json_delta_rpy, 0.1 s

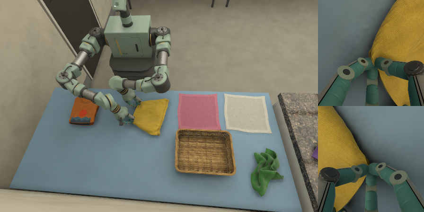R 520 22 828, 5 38 -93, -16 -91 -38, 0, tips 0 -12 144, 6 0 147, -3 3 146. L 390 49 830, 5 38 -92, 16 91 38, 0, tips 0 15 144, 4 2 148, -5 0 147. Base. Camera 968 315 1835, -49 -10 -87, -8 99 -7

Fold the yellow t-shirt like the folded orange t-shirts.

{"right": {"grip": 0.30}, "left": {"position": {"x": -0.4, "y": 0.6, "z": -0.1}, "grip": 0.32}}
